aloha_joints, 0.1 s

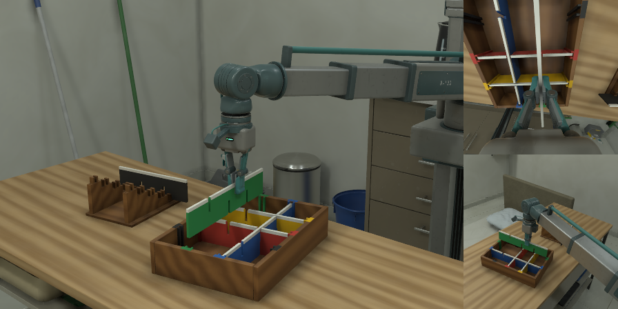R joints 12 97 174 174 1 -96 155, 842 -159 957, 3 1 -100, 23 -97 0, 4. Torso joints 591. Base. Camera 1861 796 1470, -69 -66 -30, -68 73 -2
[0.203, 1.700, 0.174, 0.174, 0.019, -1.669, 2.710, 0.04, 0.591, 0.000, 0.000, 0.000]

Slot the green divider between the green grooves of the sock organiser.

[0.203, 1.689, 0.173, 0.173, 0.019, -1.658, 2.709, 0.00, 0.591, 0.000, 0.000, 0.000]
